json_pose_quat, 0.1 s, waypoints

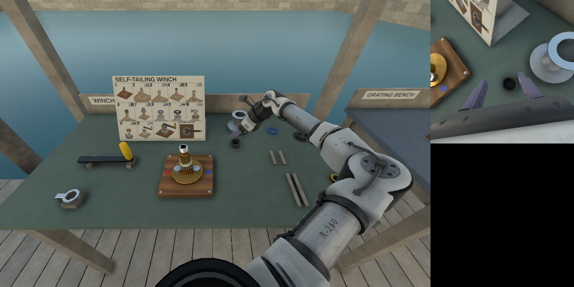R 840 -159 91, 31 48 -82, 83 -56 -1, 66. Base. Camera 253 -8 571, 73 -7 -68, -10 -99 0
{"arm": {"position": [0.840, -0.159, 0.091], "rotation": [0.146, -0.842, -0.447, -0.264], "gripper": 0.066}, "base": [0.000, 0.000, 0.000]}

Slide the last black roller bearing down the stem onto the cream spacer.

{"arm": {"position": [0.848, -0.166, 0.067], "rotation": [0.133, -0.857, -0.415, -0.274]}}
